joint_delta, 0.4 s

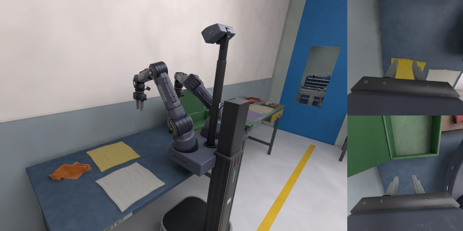R joints -76 69 -106 102 52 85 58, 420 -121 1113, 9 0 -100, -100 0 -9, 36. L joints -20 32 -12 80 -14 72 -76, 521 171 1092, 0 0 -100, -100 0 0, 39. Torso joints 570. Base. Camera -594 947 1523, 66 -68 -33, -70 -71 6

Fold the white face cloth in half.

R498500499502499500500500 L499498500502500499501500 B484521500
